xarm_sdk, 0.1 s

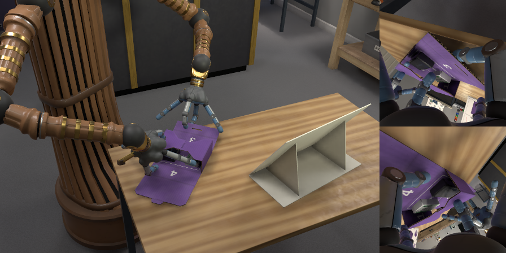R 547 -172 53, -16 60 -78, -20 75 62, 76, tips 0 -46 179, 146 0 157, 0 49 179, -146 0 158. L 523 58 43, 16 -58 -80, -21 77 -60, 54, tips 0 38 171, 144 0 160, 0 -36 170, -144 0 159. Base. Camera 1301 -1022 1010, -47 66 -59, 82 58 0
right.set_servo_cartesian([547.0, -171.5, 52.7, 141.3, 0.1, -165.1])
right.set_gripper_position(329)
right.move_thumb(0.0, -46.0, 178.9)
right.move_index(145.9, 0.0, 157.5)
right.move_middle(0.3, 49.2, 179.3)
right.move_ring(-146.0, 0.0, 157.6)
left.set_servo_cartesian([523.5, 58.1, 42.8, -143.4, 0.1, -164.7])
left.set_gripper_position(236)
left.move_thumb(0.0, 38.1, 171.3)
left.move_index(143.7, -0.1, 159.5)
left.move_middle(-0.1, -35.7, 170.0)
left.move_ring(-144.0, 0.1, 159.3)
base.move(0.0, 0.0, 0.0)

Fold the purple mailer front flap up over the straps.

right.set_servo_cartesian([546.6, -171.6, 50.6, 142.1, 0.0, -165.1])
right.set_gripper_position(264)
right.move_thumb(0.0, -46.2, 179.0)
right.move_index(145.5, 0.0, 157.6)
right.move_middle(-0.7, 40.2, 178.3)
right.move_ring(-145.5, 0.0, 156.9)
left.set_servo_cartesian([524.2, 55.1, 52.9, -144.9, 0.0, -164.2])
left.set_gripper_position(106)
left.move_thumb(0.0, 24.9, 165.0)
left.move_index(135.7, -0.1, 165.5)
left.move_middle(-0.1, -19.1, 162.0)
left.move_ring(-136.0, 0.1, 165.3)
